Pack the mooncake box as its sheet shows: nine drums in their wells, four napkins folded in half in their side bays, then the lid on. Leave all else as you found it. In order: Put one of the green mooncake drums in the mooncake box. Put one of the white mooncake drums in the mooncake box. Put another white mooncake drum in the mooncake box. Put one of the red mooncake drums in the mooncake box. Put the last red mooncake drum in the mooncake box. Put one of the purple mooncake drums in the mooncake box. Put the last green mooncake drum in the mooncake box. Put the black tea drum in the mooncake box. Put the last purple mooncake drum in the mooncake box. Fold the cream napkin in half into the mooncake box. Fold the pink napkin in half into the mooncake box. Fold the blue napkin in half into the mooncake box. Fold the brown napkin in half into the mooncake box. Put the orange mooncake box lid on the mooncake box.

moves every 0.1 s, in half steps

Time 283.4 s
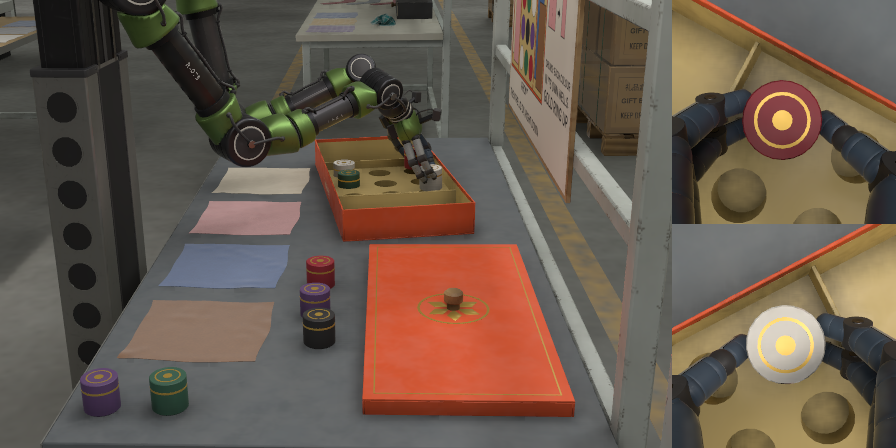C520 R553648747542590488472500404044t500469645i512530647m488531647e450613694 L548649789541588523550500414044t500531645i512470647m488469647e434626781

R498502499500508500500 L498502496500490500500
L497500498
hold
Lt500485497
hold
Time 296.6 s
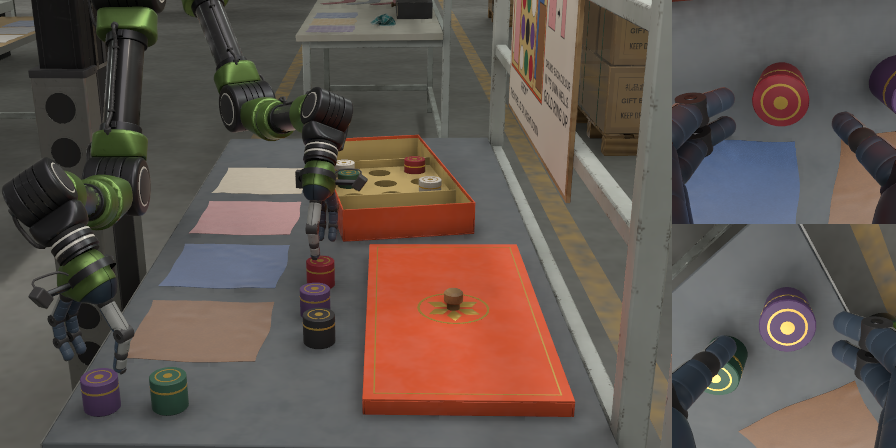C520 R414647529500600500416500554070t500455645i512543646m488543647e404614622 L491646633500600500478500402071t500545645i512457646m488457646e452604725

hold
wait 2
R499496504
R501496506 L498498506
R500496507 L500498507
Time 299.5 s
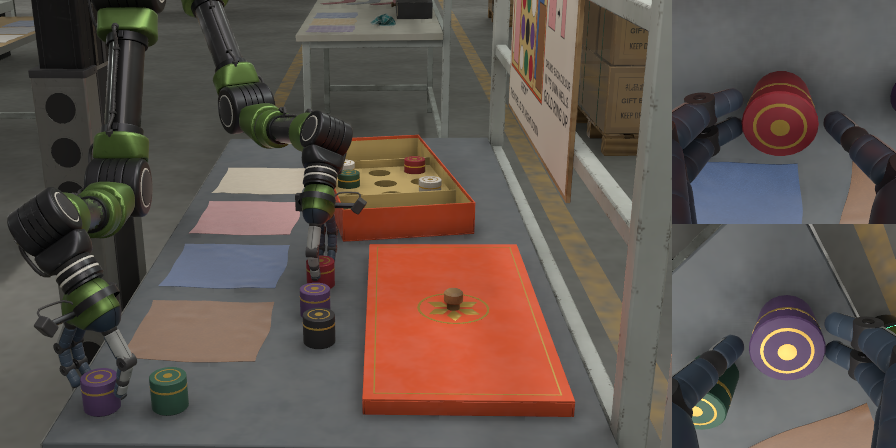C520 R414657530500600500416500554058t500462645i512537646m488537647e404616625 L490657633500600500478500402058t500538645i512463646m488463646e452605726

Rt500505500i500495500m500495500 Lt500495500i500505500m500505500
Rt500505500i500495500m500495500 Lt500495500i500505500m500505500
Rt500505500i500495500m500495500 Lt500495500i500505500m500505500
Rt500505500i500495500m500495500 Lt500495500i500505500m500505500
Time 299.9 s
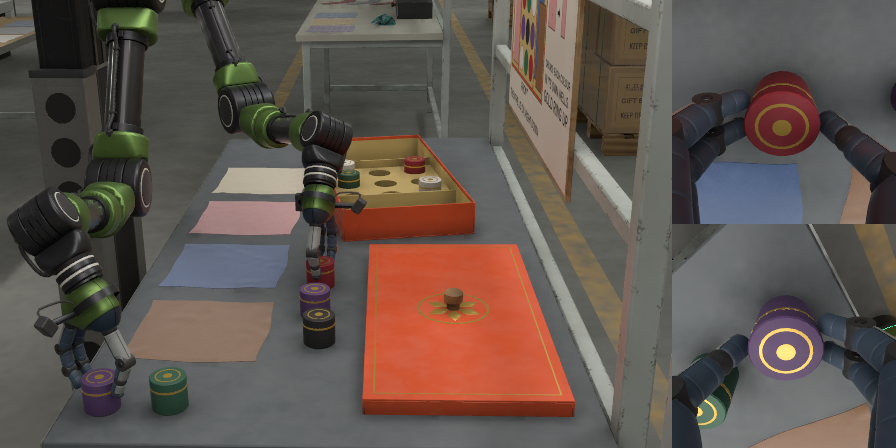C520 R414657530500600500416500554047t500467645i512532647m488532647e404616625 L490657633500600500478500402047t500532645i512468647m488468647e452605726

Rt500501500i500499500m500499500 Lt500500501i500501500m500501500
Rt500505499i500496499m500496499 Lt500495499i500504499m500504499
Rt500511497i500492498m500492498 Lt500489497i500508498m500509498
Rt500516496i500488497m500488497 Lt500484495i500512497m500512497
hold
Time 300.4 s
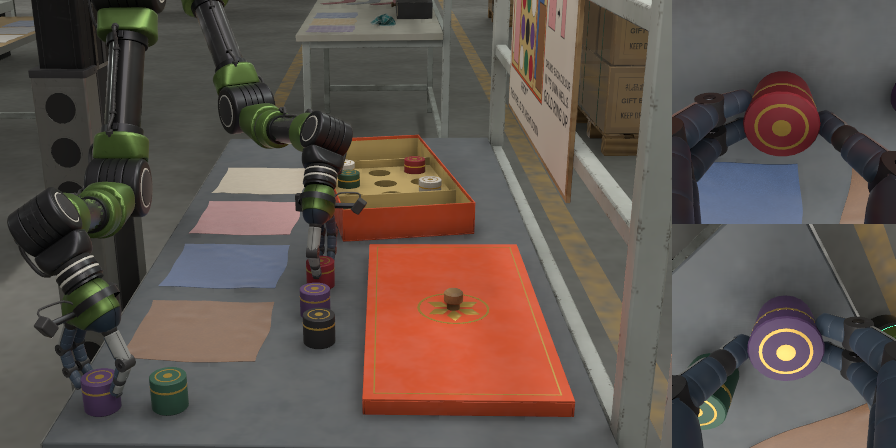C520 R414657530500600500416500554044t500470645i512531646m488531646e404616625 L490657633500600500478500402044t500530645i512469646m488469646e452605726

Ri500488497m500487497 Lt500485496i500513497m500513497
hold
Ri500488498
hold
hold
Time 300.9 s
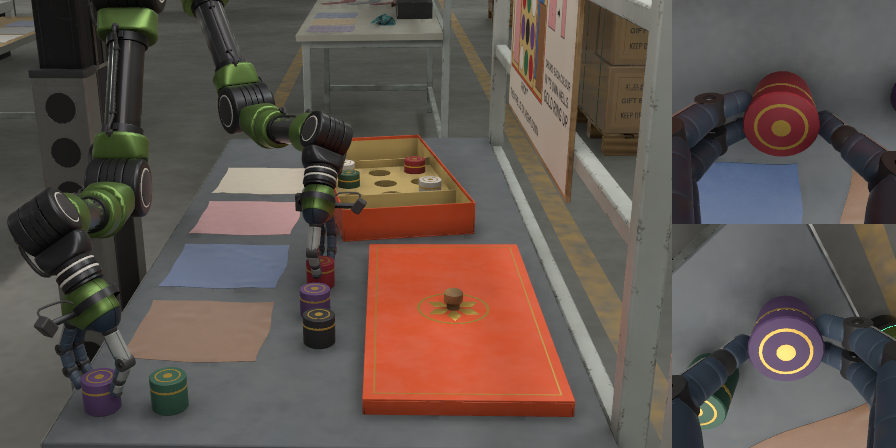C520 R414657530500600500416500554044t500470645i512530646m488531646e404616625 L490657633500600500478500402044t500530645i512469646m488469646e452605726

R498492503 L498492503
R498484503 L498486503
R499470504 L499476504
R501456506 L501466508
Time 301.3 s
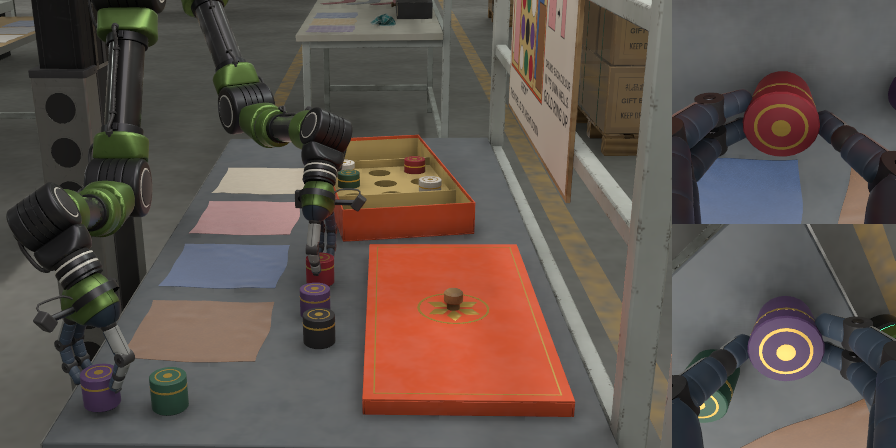C520 R414655530500600500416500554044t500470645i512530646m488531646e404616625 L490655633500600500478500402044t500530645i512469646m488469646e452605726

R508442509500498500500 L505452519498496499500
R518432516500494500500 L509440535500492500500
R530428526500492500500 L517432553500488500500
R542430537500488500500 L523428571500484500500
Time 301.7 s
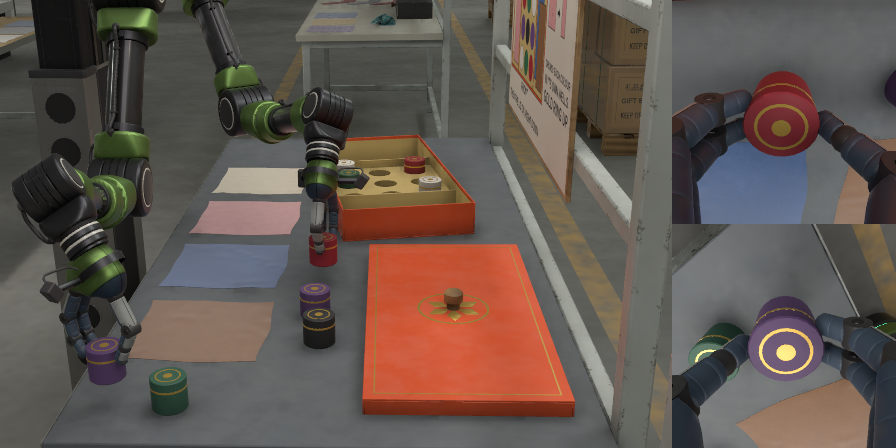C520 R417645533500600500414500552044t500470645i512530646m488531646e405616624 L492646639500600500482500402044t500530645i512469646m488469646e452607729

R556438548500486500500 L529434590500482500500
R569446558500482500500 L531440604500478500500
R578456565500480500500 L531450614500478500500
R586466572501478498500 L528460620502478501500
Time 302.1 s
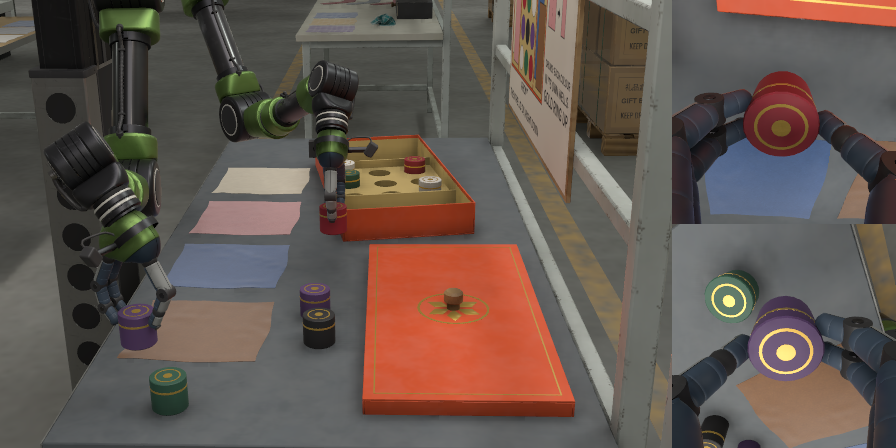C520 R428636542499600499410500543044t500470645i512530646m488531646e408617627 L498637655500600499494499400044t500530645i512469646m488469646e451612737

R593478576501476498500 L523474624502478501500
R598486583501474498500 L521484627502480501500
R602492587500472500500 L517492629502480501500
R604494588500472500500 L517496629500482500500
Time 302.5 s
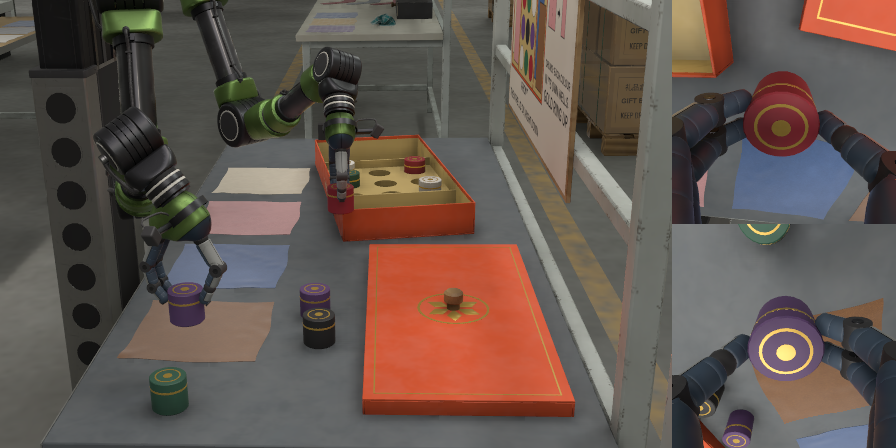C520 R445634554500600499404500529044t500470645i512530646m488531646e413620633 L501634675500600499505499400044t500530645i512469646m488469646e449618748

R606496589500472500500 L517500629500482500500
R606498589503472500500 L517500629503482500500
R606498589501472498500 L517500629503482500500
R606500589501472498500 L515500628502482501500
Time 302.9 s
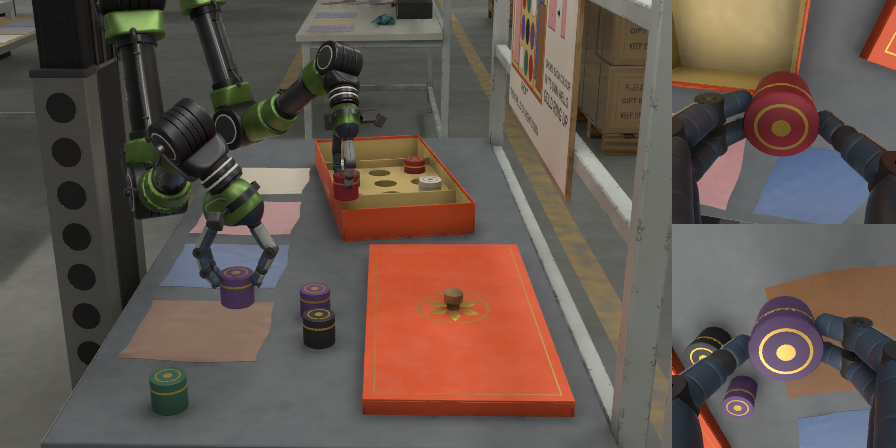C520 R462634568499600500401499514044t500470645i512530646m488531646e418622640 L504635695500600499515499401044t500530645i512469646m488469646e445622759

R606498589501472498500 L515500628500482500500
R606498589501472498500 L514498629500480500500
R603498589501472498500 L515500628500482500500
R600498590501474498500 L515502625502482501500
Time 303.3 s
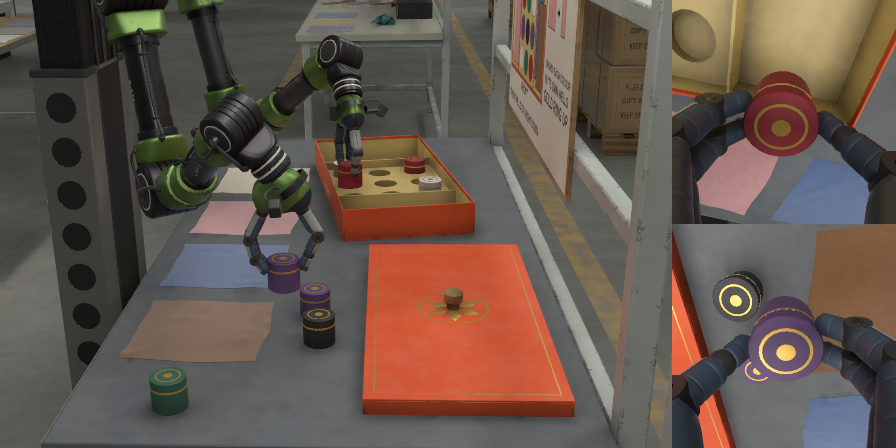C520 R479635582499600500400499499044t500470645i512530646m488531646e422623645 L507635716500600498525499403044t500530645i512469646m488469646e439625768

R593498589501476498500 L512508615503484500500
R584498588500478500500 L509514606503486500500
R571498585500480500500 L506520593503490500500
R558496582501482498500 L503526581500492500500
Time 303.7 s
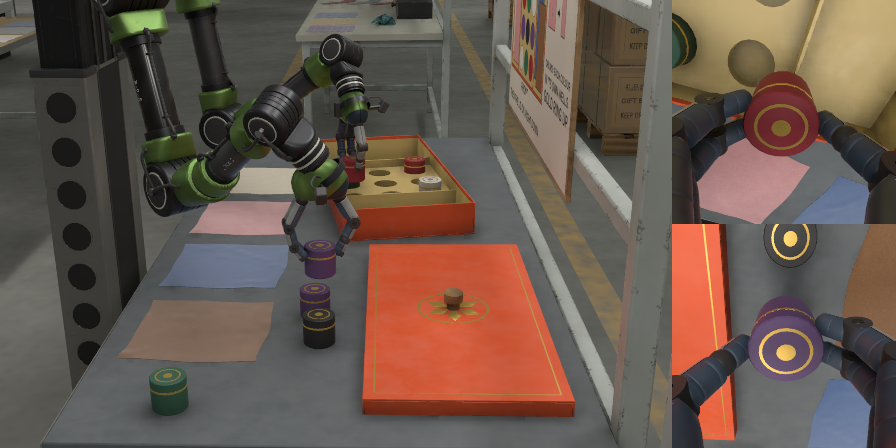C520 R493635596499600500401499486044t500470645i512530646m488531646e426623648 L509637732500600499532499405044t500530645i512469646m488469646e434626774

R543496571501484498500 L502528562
R532498560501488498500 L501526548
R521498544 L499520534
R513498533500494500500 L497514523503498500500
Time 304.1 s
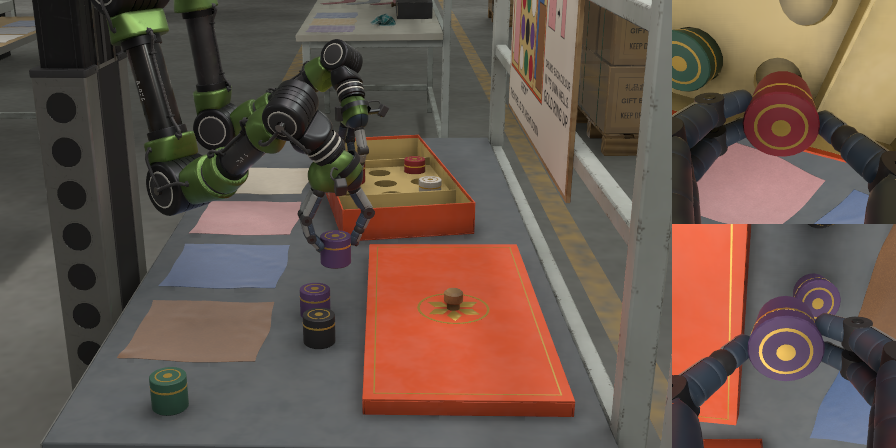C520 R498634605499600500402499480044t500470645i512530646m488531646e427623651 L509641740499600499534499406044t500530645i512469646m488469646e430627777

L497508513
hold
R499498504501500498500
hold
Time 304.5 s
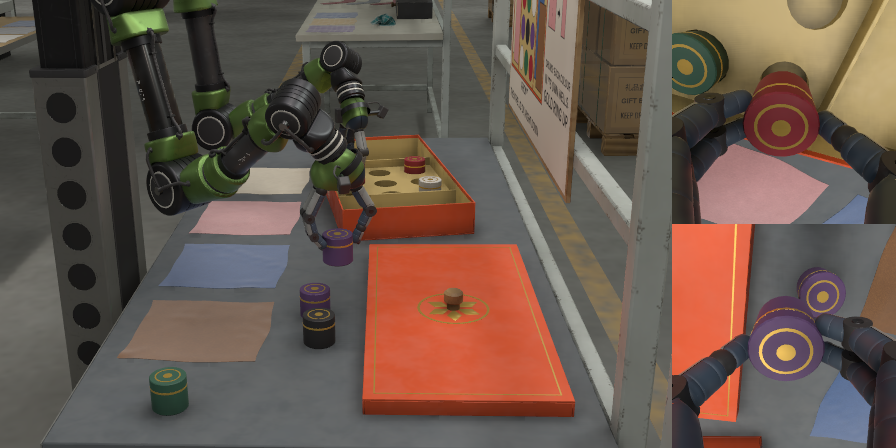C520 R499634607500600500402500479044t500470645i512530646m488531646e427623652 L509642741500600500535500406044t500530645i512469646m488469646e429627777

hold
hold
L499504502
L500512500
L500522500
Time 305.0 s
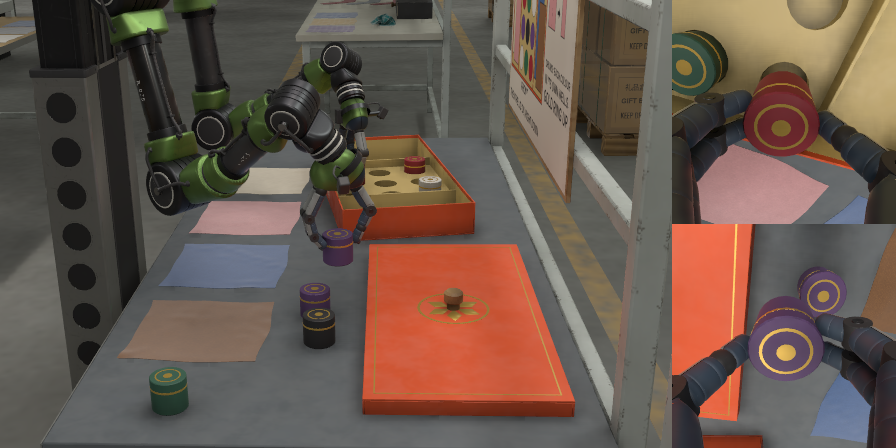C520 R499634607500600500402500479044t500470645i512530646m488531646e427623652 L509643741500600500535500406044t500530645i512469646m488469646e429627777

L498526499
L498526499498502499500
L498522499
hold
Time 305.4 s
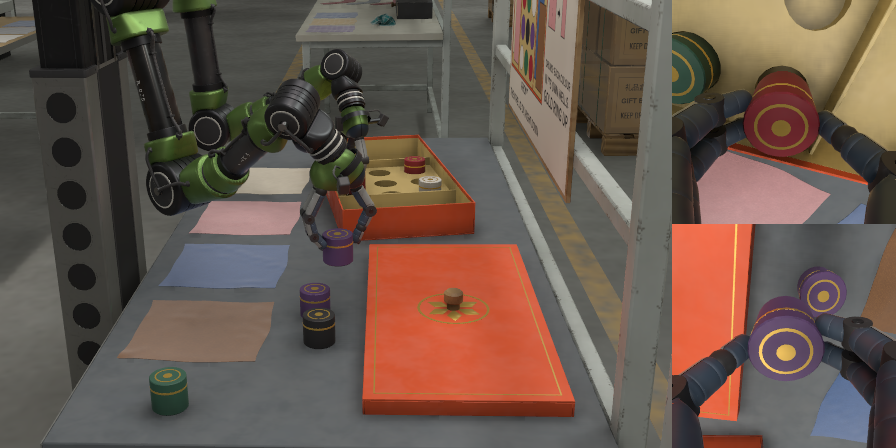C520 R499634607500600500402500479044t500470645i512530646m488531646e427623652 L510647741500600500534500406044t500530645i512469646m488469646e427627777

L499506502
hold
hold
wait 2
L497500500
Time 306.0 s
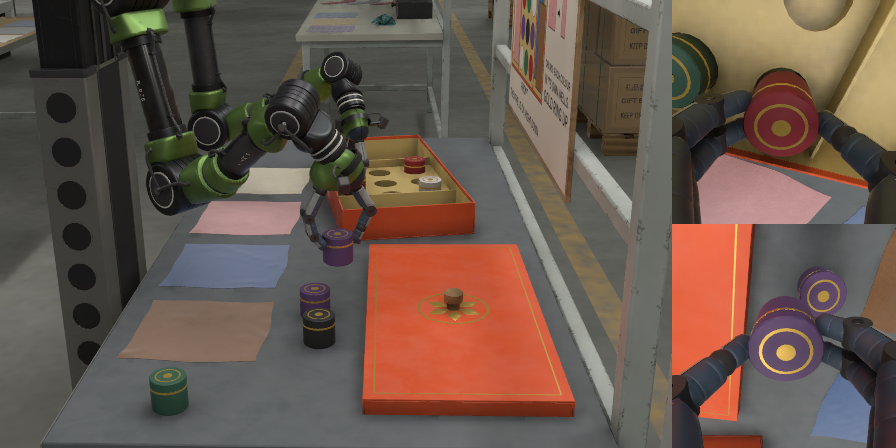C520 R499634607500600500402500479044t500470645i512530646m488531646e427623652 L510648741500600499534499406044t500530645i512469646m488469646e427627778

L497504500500498500500
L497508500
L499510502
L498510503
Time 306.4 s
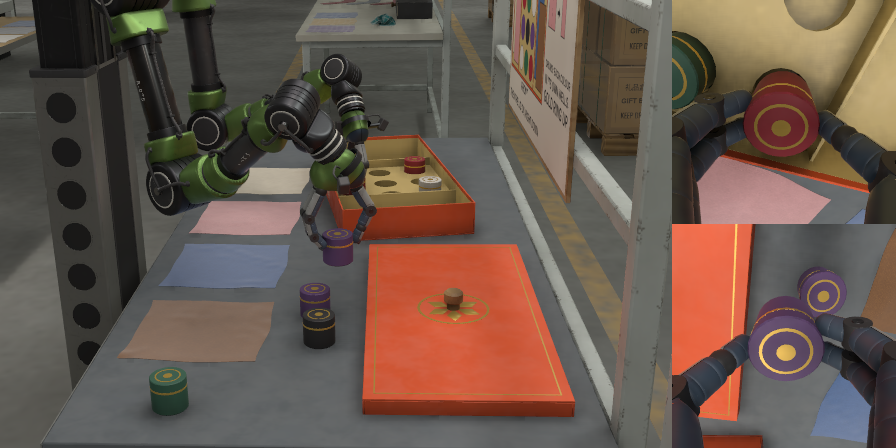C520 R499634607500600500402500479044t500470645i512530646m488531646e427623652 L510650740500600499535499406044t500530645i512469646m488469646e426627778

L498512503
L498512503
L499514502
L499512502501500498500
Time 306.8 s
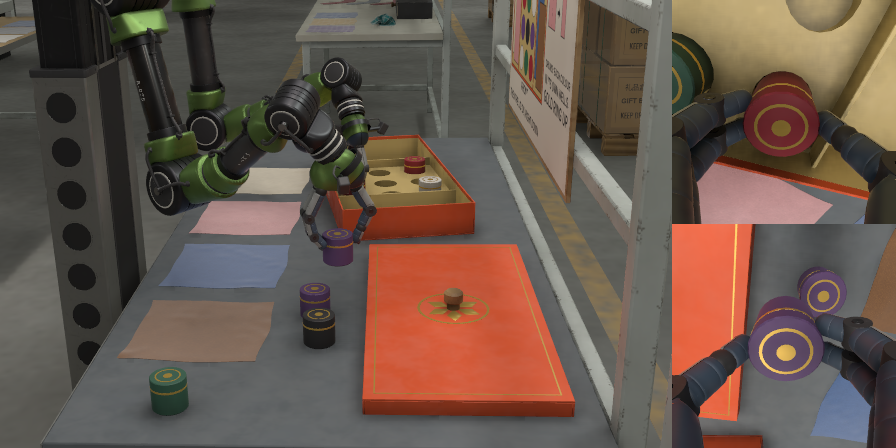C520 R499634607500600500402500479044t500470645i512530646m488531646e427623652 L509652741500600499535500406044t500530645i512469646m488469646e425627778

L497512500
L497512500
Ri500487497m500488498 L499512502
L499510502
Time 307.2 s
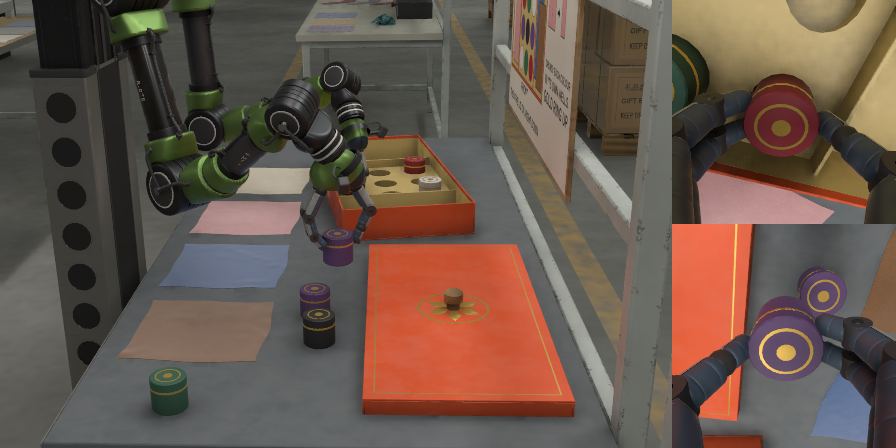C520 R499634607500600500402500479044t500470645i512530646m488531646e427623652 L509654741500600500535500406044t500530645i512469646m488469646e424627778

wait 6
L497502500
hold
hold
hold
Lt500493499i500507499m500507499
Lt500499500i500500501m500500501
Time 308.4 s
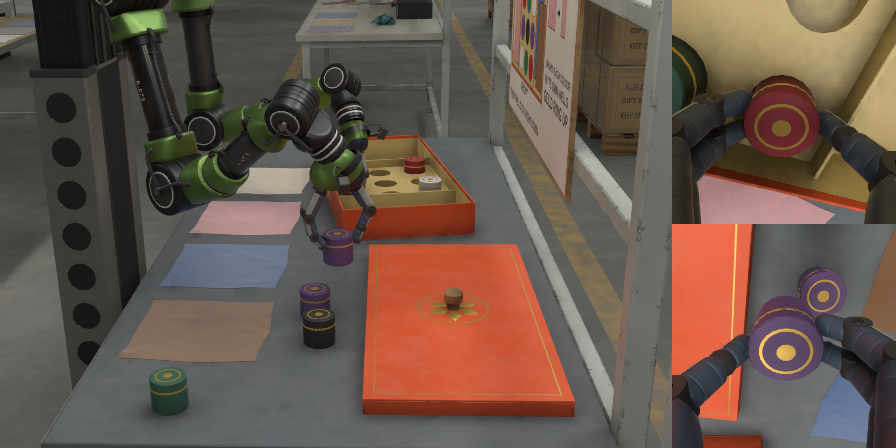C520 R499634607500600500402500479044t500470645i512530646m488531647e427623652 L509655741501600500535500406044t500530645i512469646m488469646e424627778

Lt500501500i500498500m500498500
Lt500502500i500497500m500497500
Lt500504500i500496500m500496500
L499500502i500497500m500497500
Lt500503500
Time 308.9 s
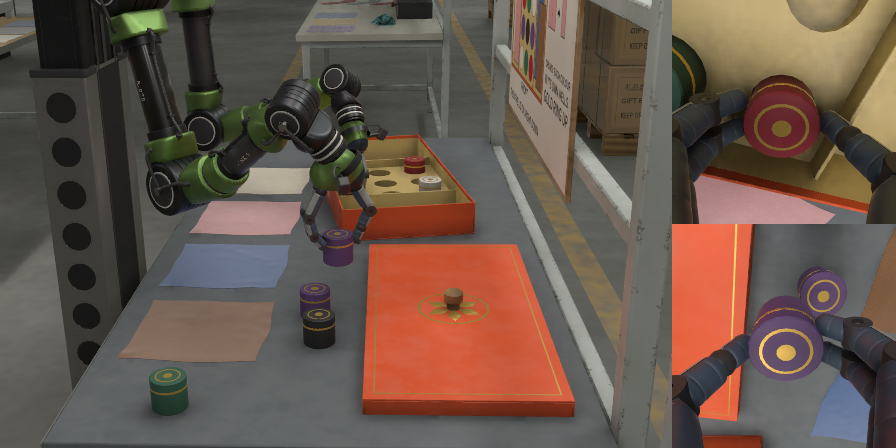C520 R499634607500600500402500479044t500470645i512530646m488531647e427624652 L509655741500600500535500406053t500535645i512465647m488465647e424627778

Lt500502500
Lt500502500
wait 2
R500498510500498500500 L499494502
R504498521500496500500 L499488502t500502501i500499500
R508498542500492500500 L499476502t500501501
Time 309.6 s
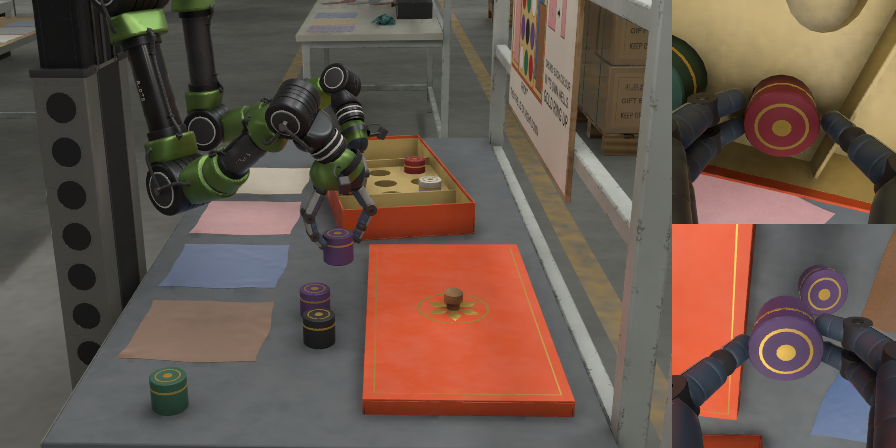C520 R499634608500600500402500478044t500470645i512530646m488531647e426624652 L509654741500600500535500406056t500537645i512464647m488464647e424627778

R512498560500490500500 L499466504
R518498585500484500500 L500456513500498500500
R522498605500480500500 L502448527500494500500t500499500i500501500m500501500
R527500619500478500500 L503446548500490500500
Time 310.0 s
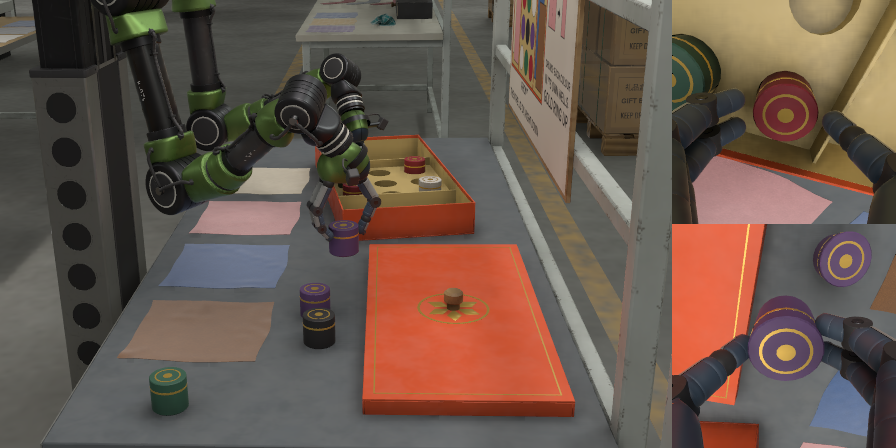C520 R502634620500600500404500471044t500470645i512530646m488531647e425624656 L510648742501600500536500407056t500537646i512464647m488464647e426627778

R531498627500476500500 L506444568500484500500i500501500
R533498631500476500500 L509448590500480503500t500496499i500503500m500503500
R534498632500476500500 L508454607500476503500t500498500i500502500m500502500
R534498632501476498500 L508462620502472501500t500495499i500504499m500504499
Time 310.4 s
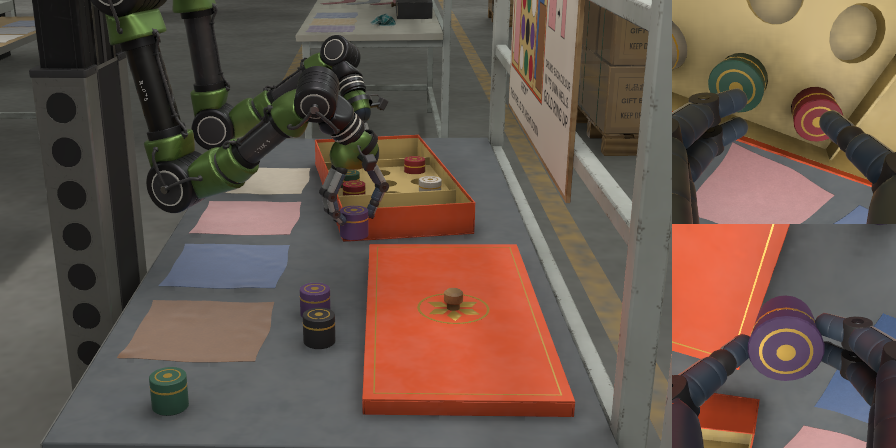C520 R507635640499600499409499459044t500470645i512530646m488531647e425625662 L511640755500600500545500411052t500535645i512466647m488466647e429627778

R534500632501474498500 L505468628502470501500t500499500i500501500m500501500
R531500633501474498500 L503476631501468498500
R529500633501476498500 L500482634501468498500t500501500
R526498634501476498500 L499488636503468500500t500501500
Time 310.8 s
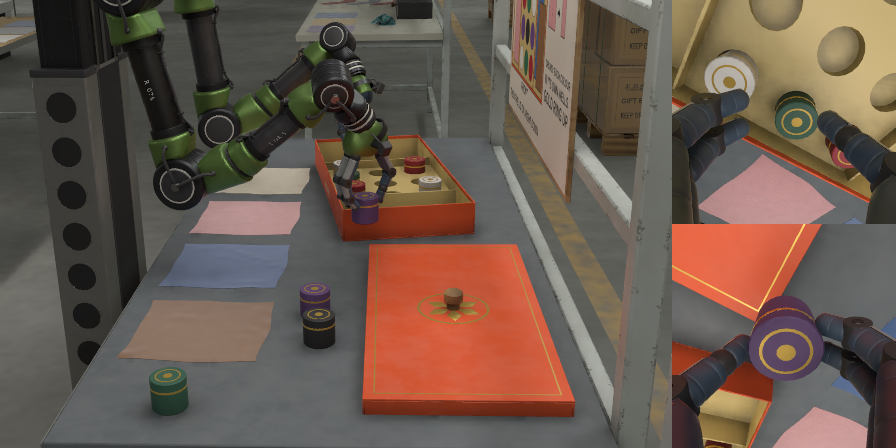C520 R513635661500600499416499446044t500470645i512530646m488531647e427625666 L512636775500600499560499420049t500533645i512467646m488467647e430627780

R521498633503478500500 L498490637502468501500
R517500635502478501500 L496492636502468501500
R515502635502478501500 L496492636502466501500
R515500635501478498500 L495492635503466500500
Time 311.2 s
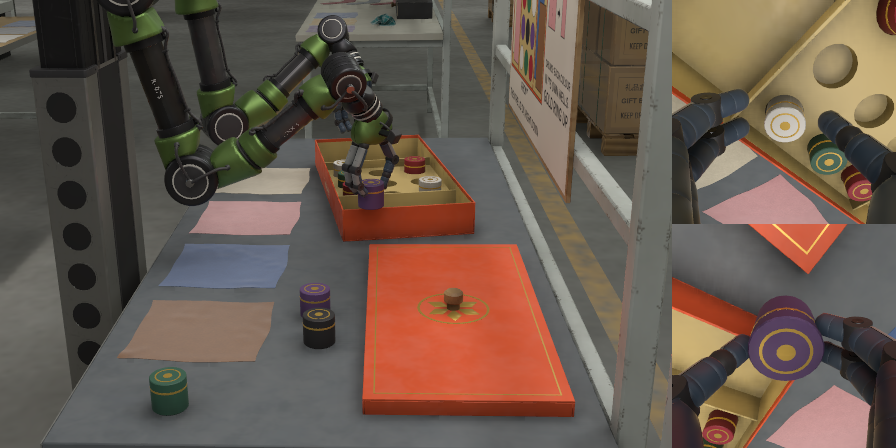C520 R517635683499600499423499436044t500470645i512530646m488531647e430624670 L512634797500600499573500432050t500534645i512467647m488467647e433626783

R512500635501478498500 L493494636503466500500
R513500634501480498500 L489494635503468500500
R512500635503480500500 L485494635503468500500
R513500634503480500500 L477496631502468501500
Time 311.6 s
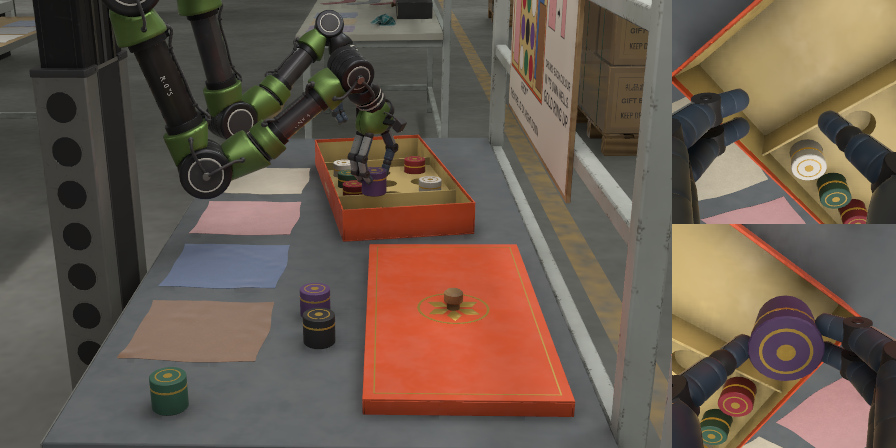C520 R519635705500600499431499428044t500470645i512530646m488531647e435623676 L511633819500600500584500446050t500534645i512467647m488467647e436625789

R513500634503480500500 L468496630502468501500
R511502633500478500500 L461496626502468501500
R512500635501478498500 L455496624503468500500
R513500634501478498500 L455498617503470500500
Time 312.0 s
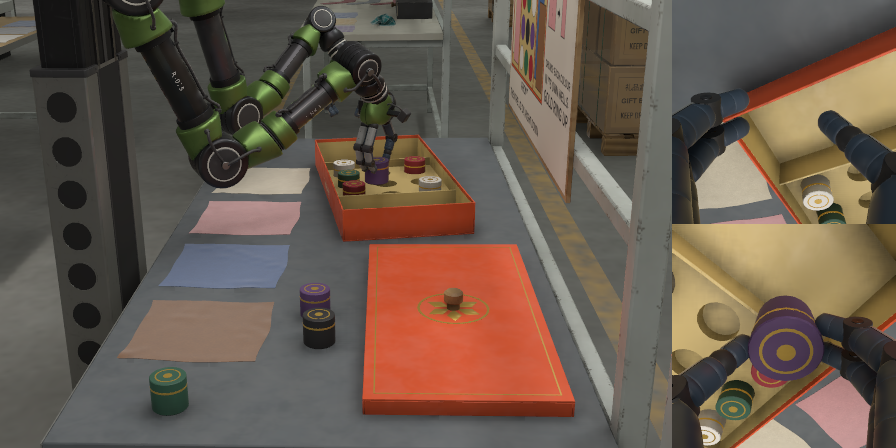C520 R522636727499600499440499420044t500470645i512530646m488531647e441620683 L506633840500600500593500462050t500534645i512467647m488467647e438624796

R511500633501480498500 L458498607503474500500
R511500633503480500500 L464498586500478500500
R510500634503480500500 L472496566500484500500
R510500634503480500500 L480498543502488501500
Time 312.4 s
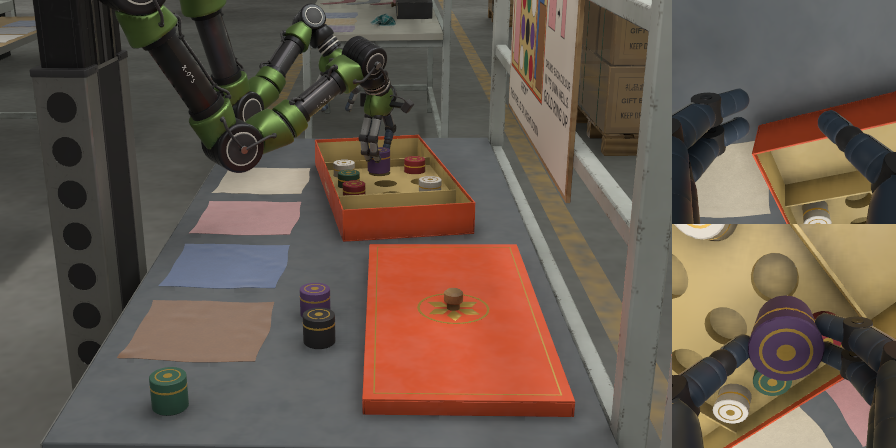C520 R524636749499600499450499414044t500470645i512530646m488531647e447615693 L500633856500600499597500475050t500534645i512467647m488467647e439623802

R509502633501480498500 L488498526
R506504630501482498500
R502506628500484500500
R501510617501486498500 L497496500501500498500
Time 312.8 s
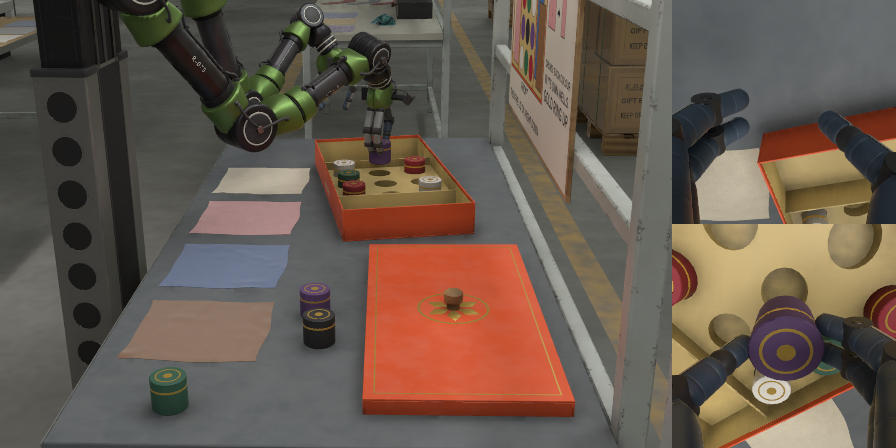C520 R526637770499600499459499409044t500470645i512530646m488531647e453607704 L499633859499600500597501478050t500534645i512467647m488467647e439622803

R499516603501488498500
R499520580 L497498498
R499522557503494500500
R499518534
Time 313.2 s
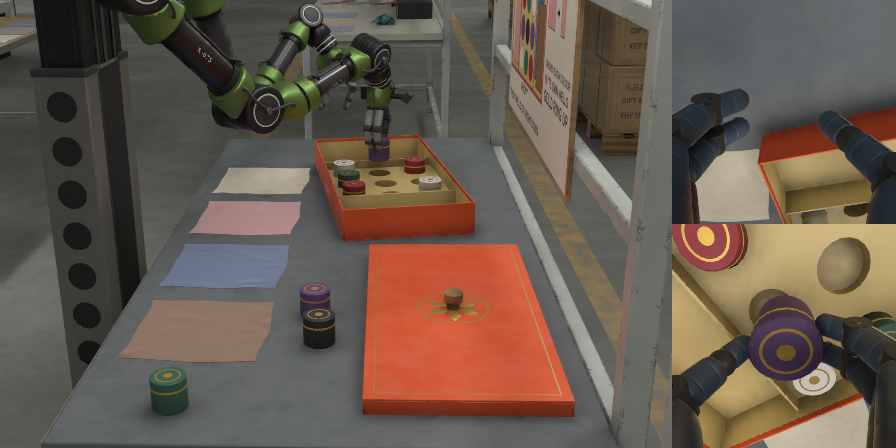C520 R526640785500600499464499407044t500470645i512530646m488531647e456601713 L499633859500600500597500477050t500534645i512467647m488467647e439622803

R498516519
hold
hold
hold
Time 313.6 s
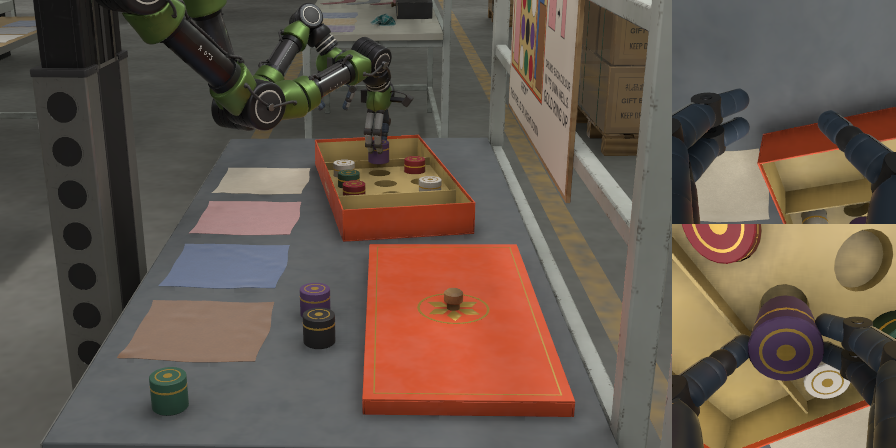C520 R526643788499600500465500406044t500470645i512530646m488531647e456600714 L499633859500600501597500477050t500534645i512467647m488467647e439622803

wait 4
R498498496 L498496496
R498498493
L498496496
hold
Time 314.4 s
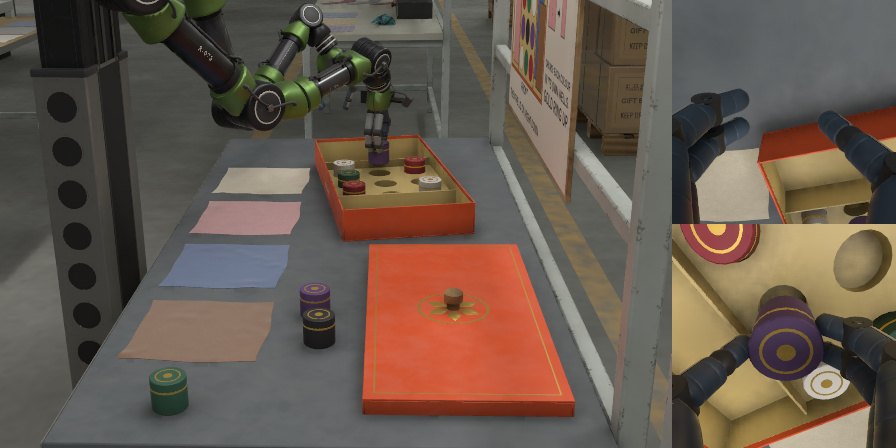C520 R526643787499600500465500406044t500470645i512530646m488531647e456600713 L499633859500600501597500477050t500534645i512467647m488467647e439622803

hold
hold
R498504499
R500510500
R500516500
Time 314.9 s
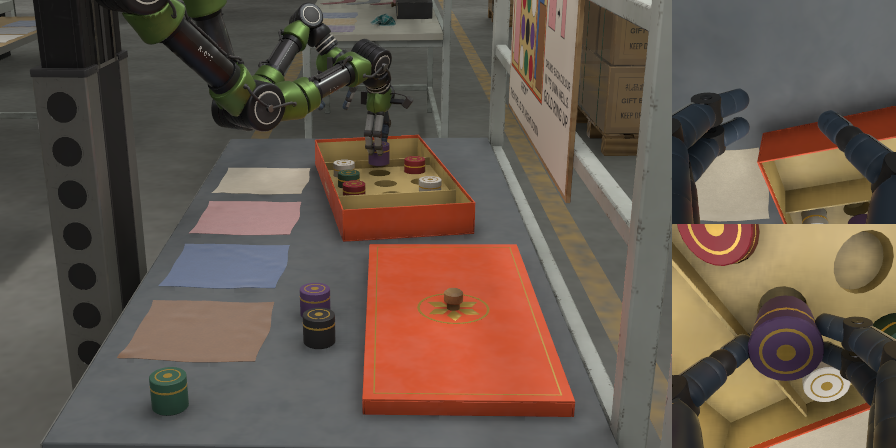C520 R526644787499600500465500406044t500470645i512530646m488531647e456600713 L499633859500600501597500477050t500534645i512467647m488467647e439622803

R500520500
R500522500500502497500
R500520500
hold
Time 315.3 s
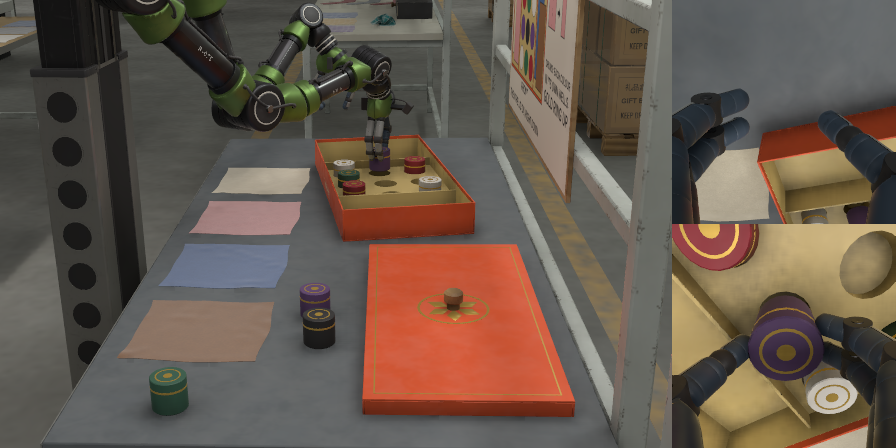C520 R527648787500600500464500407044t500470645i512530646m488531647e456600713 L499633859500600501597500477050t500534645i512467647m488467647e439622803

hold
hold
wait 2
R498500499
R498502499
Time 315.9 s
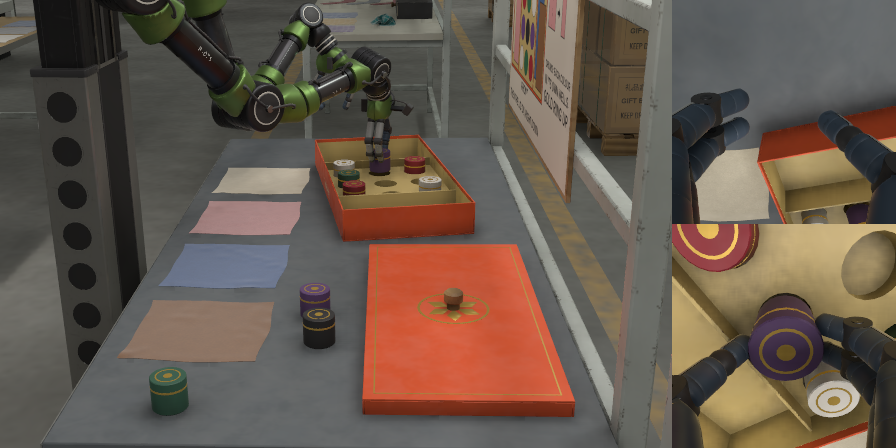C520 R527648787501600500464500407044t500470645i512530646m488531647e456601713 L499633859500600501597500477050t500534645i512467647m488467647e439622803

R497506498502498501500
R497508498
R497510498
R498510499
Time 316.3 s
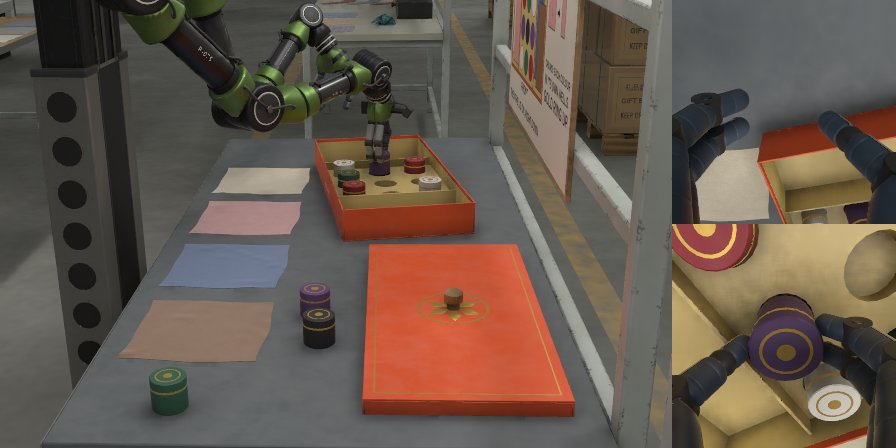C520 R527650787500600500465500406044t500470645i512530646m488531647e456601713 L499633859500600501597500477050t500534645i512467647m488467647e439622803

R498512499
R498512499
R497512498
R497510498
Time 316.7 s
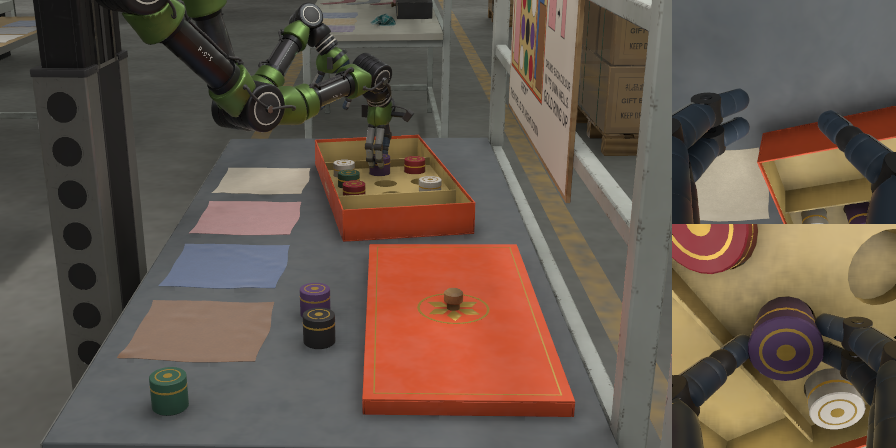C520 R527652788500600500465500406044t500470645i512530646m488531647e456601713 L499633859500600501597500477050t500534645i512467647m488467647e439622803

R497510498
R498510499
R498510499
R498508499
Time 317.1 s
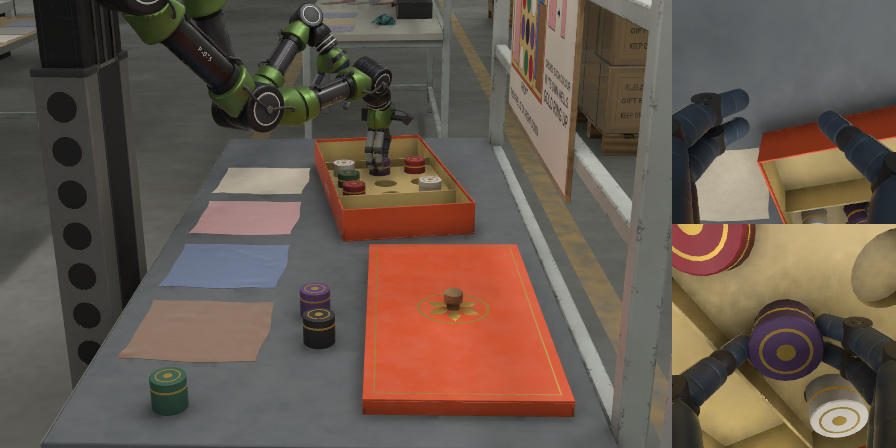C520 R527654787500600500465500406044t500470645i512530646m488531647e456601713 L499633859500600501597500477050t500534645i512467647m488467647e439622803

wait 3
Rt500507499i500493499m500493499
Rt500501500i500500501m500500501
Rt500499500i500502500m500502500
Rt500497500i500503500m500503500
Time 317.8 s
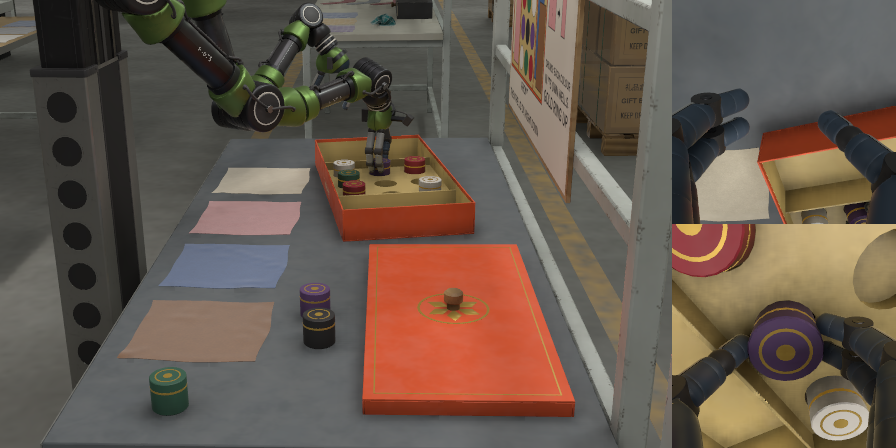C520 R527654788500600500465500406046t500468645i512532647m488532647e456601713 L499633859500600501597500477050t500534645i512467647m488467647e439622803

Rt500496500i500504500m500504500
Ri500503500
Rm500502500
Rt500498500
Ri500501500
hold
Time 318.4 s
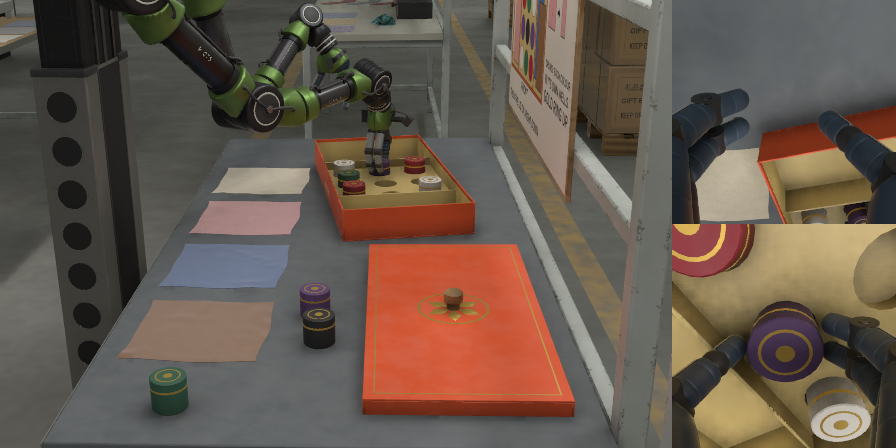C520 R527655787500600500465500406054t500464645i512535647m488536647e456601713 L499633859500600501597500477050t500534645i512467647m488467647e439622803

hold
R497494498
R497486498t500499501i500501500m500501500
R497476498
R496464495t500498500i500502500m500502500
